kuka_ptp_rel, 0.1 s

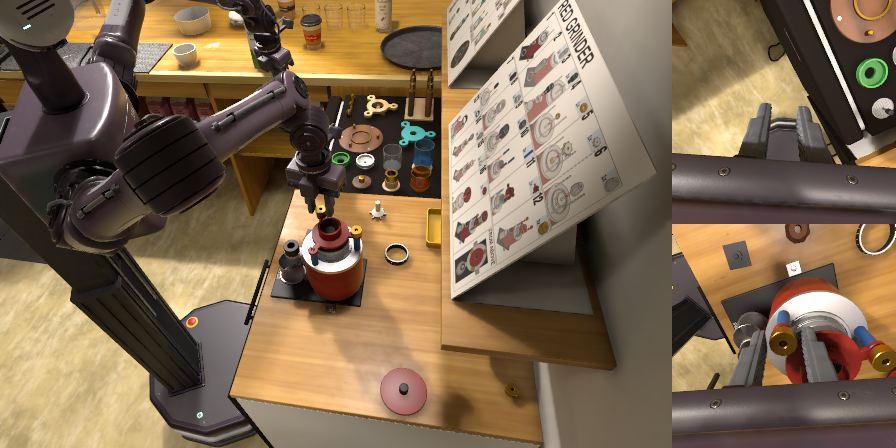R joints 137 33 -130 111 -66 32 -69, 455 -165 202, 0 0 -100, 77 -64 -1, 32. L joints 143 59 -141 105 -76 14 -22, 489 371 196, 15 8 -99, 50 -87 1, 23. Torso joints 772. Base. Camera 356 -767 856, 14 64 -76, 95 -29 -7

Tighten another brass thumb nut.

R: PTP_REL {A1 0.40, A2 -0.37, A3 -0.74, A4 0.14, A5 0.83, A6 0.17, A7 -11.63}
L: PTP_REL {A1 -0.03, A2 0.05, A3 -0.03, A4 0.02, A5 0.04, A6 -0.06, A7 -0.01}
